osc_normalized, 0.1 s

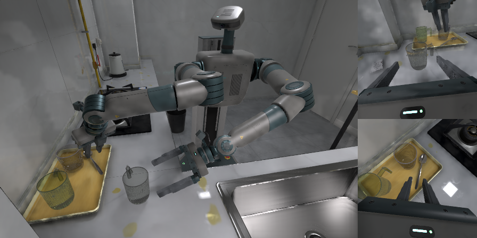R 424 -681 914, -36 -32 -87, -62 79 -4, 34. L 570 -442 886, 6 -94 -34, -100 -6 0, 128. Camera 1007 -451 1379, -84 16 -51, 19 98 0

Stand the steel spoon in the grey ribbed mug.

[0.003, 0.000, -0.008, 0.014, 0.002, -0.033, 0.46, 0.000, 0.000, 0.000, 0.000, 0.000, 0.000, -1.00]
